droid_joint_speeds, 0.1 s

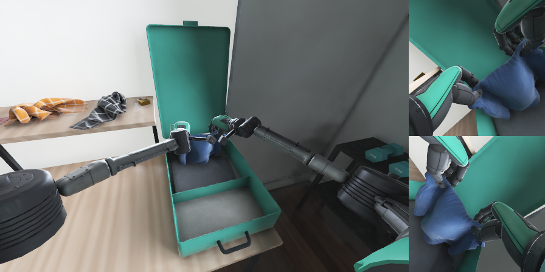R joints 54 49 -51 83 49 -29 6, 686 -259 195, 47 1 -88, 81 40 44, 4, tips 17 41 123, 21 61 126, 4 59 125, -13 54 122, -28 55 109. L joints 81 0 -93 59 14 -52 77, 684 -113 195, 48 -2 -88, -86 20 -47, 2, tips 17 -43 122, 21 -62 126, 5 -59 125, -13 -54 122, -27 -55 109. Torso joints 285. Base. Head -17 30. Camera 124 -26 598, 78 -25 -57, -29 -96 2

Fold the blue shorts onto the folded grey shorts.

[-0.27, 0.23, 0.01, 0.37, -0.05, -0.19, 0.24, 1.00, 0.000, 0.000, 0.000, 0.000, 0.000, 0.000, 0.000, 0.000, 0.000, 0.000, 0.000, 0.000, 0.000, 0.000, 0.000, -0.16, 0.17, 0.01, 0.44, 0.12, -0.29, -0.03, 1.00, 0.000, 0.000, 0.000, 0.000, 0.000, 0.000, 0.000, 0.000, 0.000, 0.000, 0.000, 0.000, 0.000, 0.000, 0.000, 0.000, 0.000, 0.000, 0.00, 0.00, 0.00]
